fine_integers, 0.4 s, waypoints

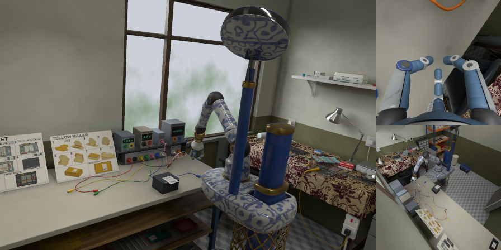R 573 -134 59, 24 -13 -96, 0 -99 14, 24, tips 0 -20 147, 17 10 146, -17 10 146. Base. Camera -876 1141 818, 75 -61 -26, -61 -79 9
57291,-13393,5948,29827,203,3624,2379,0,-2018,14658,1696,986,14628,-1732,980,14606,0,0,0

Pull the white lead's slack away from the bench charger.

64420,-14035,8464,29391,1658,4805,2420,0,-2046,14640,1713,1044,14642,-1756,1004,14618,-1,-1,0
